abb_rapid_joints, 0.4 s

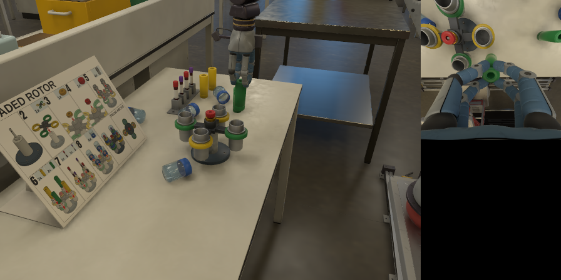R joints 27 29 91 0 59 63, 814 -267 209, 0 0 -100, 0 -100 0, 4, tips 20 -9 145, 18 11 145, -18 13 146, -18 -12 146. Torso joints 385. Base. Camera 598 687 601, 26 -81 -52, -95 -31 0
MoveAbsJ [27.0,29.1,91.1,-0.1,59.5,63.2], vmax, fine, tool0;
g_MoveTo 4.0;
Set_thumb [19.6,-8.5,144.9];
Set_index [18.4,11.4,145.1];
Set_middle [-18.4,12.9,145.6];
Set_ring [-18.4,-12.4,146.3];
Set_torso [384.9];
Set_base [0.0,0.0,0.0];

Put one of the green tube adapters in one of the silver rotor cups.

MoveAbsJ [19.9,22.0,98.1,0.0,59.9,70.2], vmax, fine, tool0;
g_MoveTo 0.0;
Set_thumb [18.4,0.3,141.1];
Set_index [18.4,-5.4,137.4];
Set_middle [-18.4,-4.5,137.8];
Set_ring [-18.4,6.7,137.4];
Set_base [0.0,0.1,0.0];
